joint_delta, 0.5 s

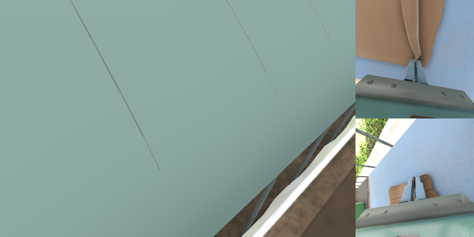R joints 80 43 -87 75 62 -41 79, 701 -251 33, 72 17 -67, -35 -75 -56, 7. L joints 108 -20 -101 90 106 -76 81, 267 -170 34, 3 4 -100, -43 -90 -5, 4. Torso joints 264. Base. Camera 839 -1323 1065, -31 69 -66, 90 44 2

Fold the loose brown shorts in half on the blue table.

R500500500500500500500527 L500499500500500500501530 B500500500
